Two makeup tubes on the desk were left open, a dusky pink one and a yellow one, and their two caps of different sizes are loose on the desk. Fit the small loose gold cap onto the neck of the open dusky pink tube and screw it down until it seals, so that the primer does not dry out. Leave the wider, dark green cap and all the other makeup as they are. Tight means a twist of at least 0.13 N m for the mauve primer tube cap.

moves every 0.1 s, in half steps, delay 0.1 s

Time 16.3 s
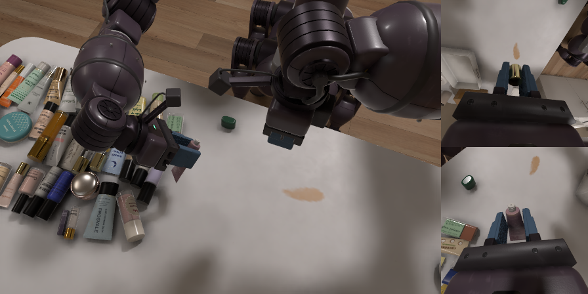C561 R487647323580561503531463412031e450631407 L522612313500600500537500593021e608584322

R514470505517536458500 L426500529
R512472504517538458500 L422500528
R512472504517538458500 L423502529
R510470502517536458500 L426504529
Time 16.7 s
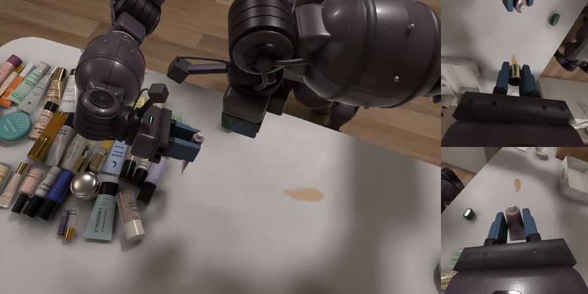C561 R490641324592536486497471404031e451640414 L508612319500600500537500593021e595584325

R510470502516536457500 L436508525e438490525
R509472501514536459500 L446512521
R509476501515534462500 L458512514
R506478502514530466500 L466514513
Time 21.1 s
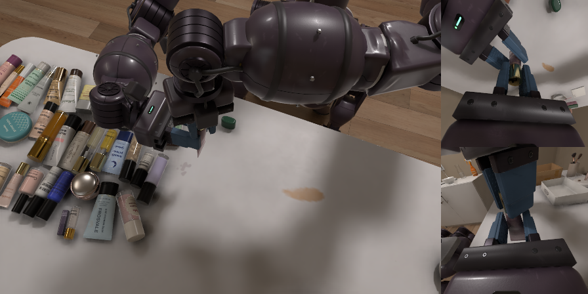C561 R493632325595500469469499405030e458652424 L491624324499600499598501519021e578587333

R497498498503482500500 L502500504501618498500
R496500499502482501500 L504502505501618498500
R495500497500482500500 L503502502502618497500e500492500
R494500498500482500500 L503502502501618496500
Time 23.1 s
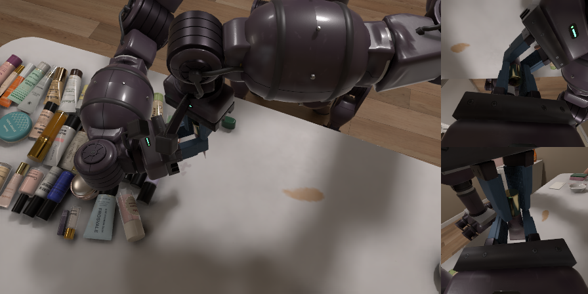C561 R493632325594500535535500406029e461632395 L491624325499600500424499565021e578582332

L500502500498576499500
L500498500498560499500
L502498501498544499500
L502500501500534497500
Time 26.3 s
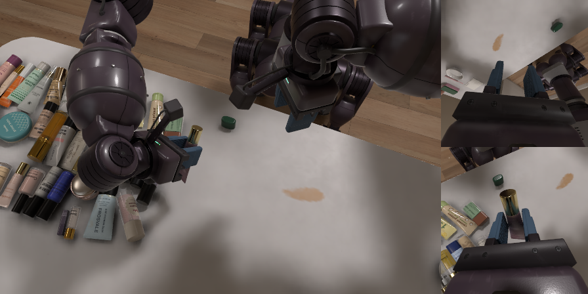C561 R486647324558567546573482434029e453608389 L528614324500600500473500596040e615578321

R480530493459476537500
R480530491459476537500
R478532489459476537500 L500500500
R481532489459474537490
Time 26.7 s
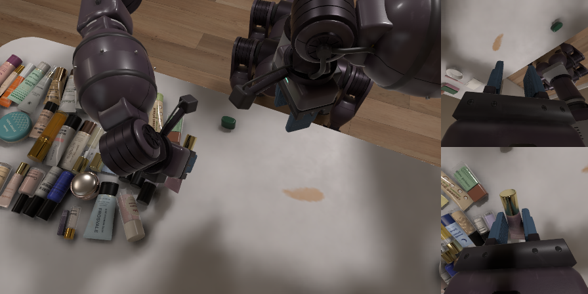C561 R482654322531590531587486453029e449605392 L528614324500600500473500596040e615577321

R481530489460476536500
R485534487466480530500
R486542488477484523500
R492550487485490514500
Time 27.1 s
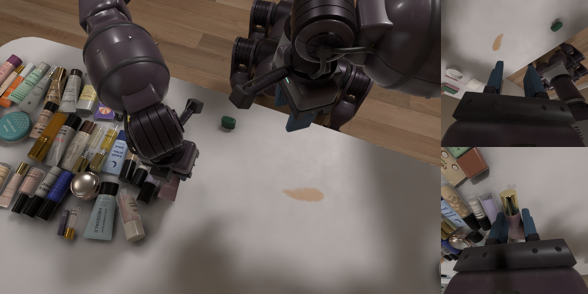C561 R478661320505599510595498470029e445604396 L528614324500600500473500596040e615577321

R494552488
R495544489
R497536493
R498524496
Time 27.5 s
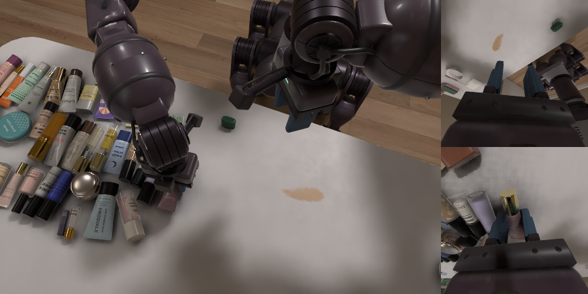C561 R477670318501600505596500473029e446609396 L528614324500600500473500596040e615578321

R500514500500500500515
hold
hold
hold
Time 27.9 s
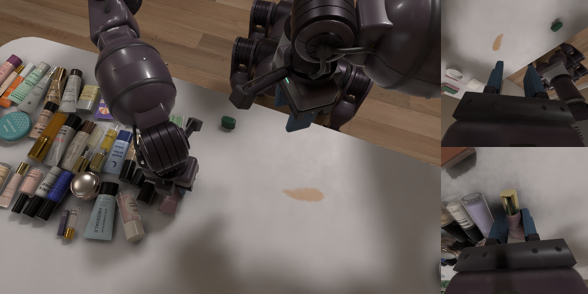C561 R477673318501600505596500473029e447610395 L528614324500600500473500596040e615577321

hold
hold
hold
hold
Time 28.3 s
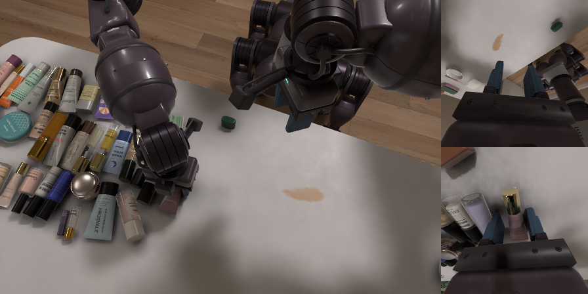C561 R477673318501600505596500473044e447610395 L528614324500600500473500596040e615578321

hold
hold
R500488500
R500474500
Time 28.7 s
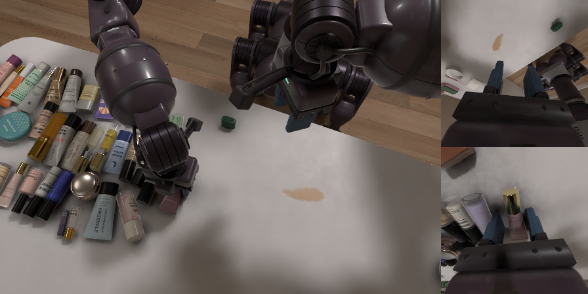C561 R477673318501600505596500473044e447610395 L528614324500600500473500596040e615578321

R502452504
R505436513
R507422525
R509422533
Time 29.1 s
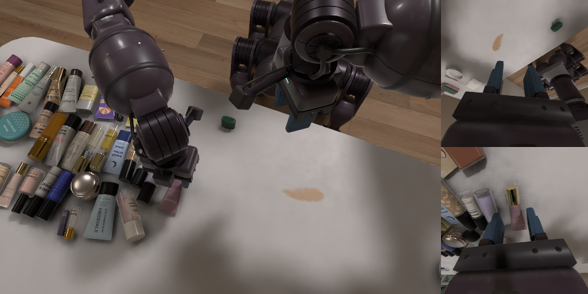C561 R477662319501600505596500473044e445607396 L528614324500600500473500596040e615578321

R508436530
R508456523
R504480512
hold
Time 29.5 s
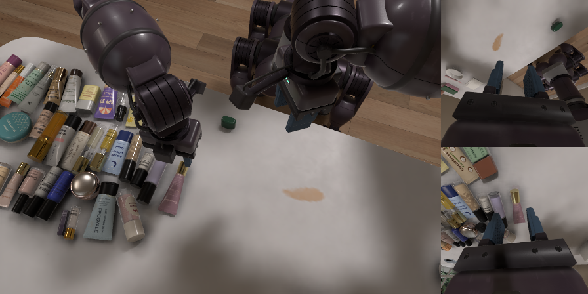C561 R479651325501600505596500473044e440601400 L528614324500600500473500596040e615578321

hold
hold
hold
hold
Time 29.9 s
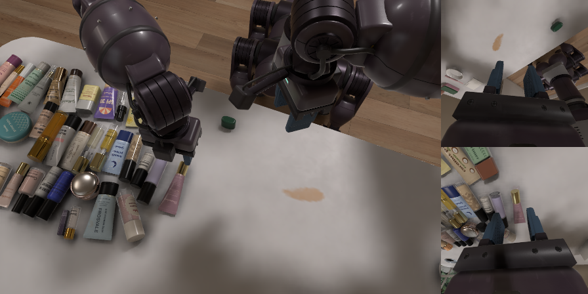C561 R479650325501600505596500473044e440601400 L528614324500600500473500596040e615578321

hold
hold
hold
hold
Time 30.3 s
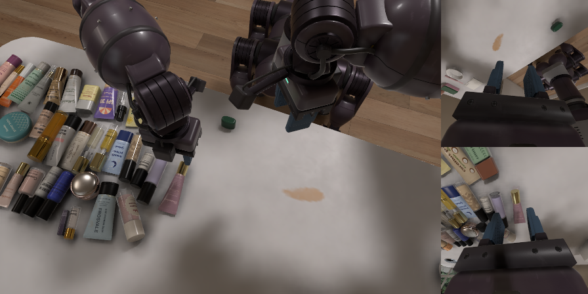C561 R479650325501600505596500473044e440601400 L528614324500600500473500596040e615578321

hold
hold
hold
hold
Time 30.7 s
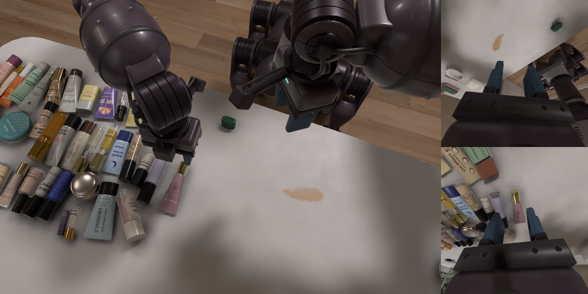C561 R479650325501600505596500473044e440601400 L528614324500600500473500596040e615578321

hold
hold
hold
hold
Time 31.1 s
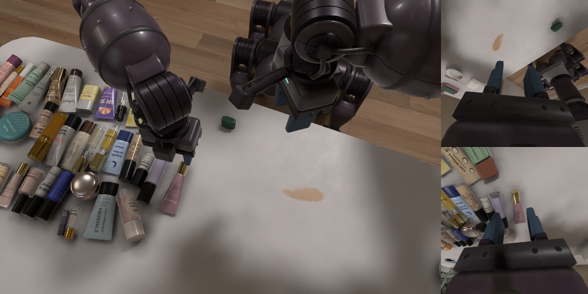C561 R479650325501600505596500473044e440601400 L528614324500600500473500596040e615578321

done
